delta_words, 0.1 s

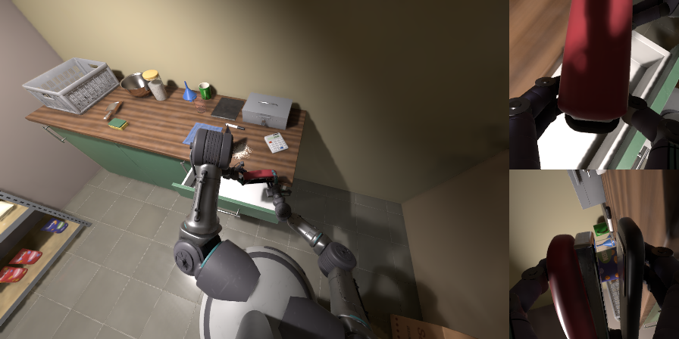R 72 640 383, -21 6 98, -20 97 -11, 48, tips 0 -30 96, 8 29 97, -8 30 97. L -35 623 364, 65 74 16, 23 0 -97, 23, tips 0 17 95, 8 -17 97, -8 -17 96. Camera 1505, 0 84 55, 100 0 0

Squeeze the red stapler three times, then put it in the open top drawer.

R right 0 close 27t500539482i500467489m500466488 L up 1 tipaway 0 close 15t500468480i500531479m500528487
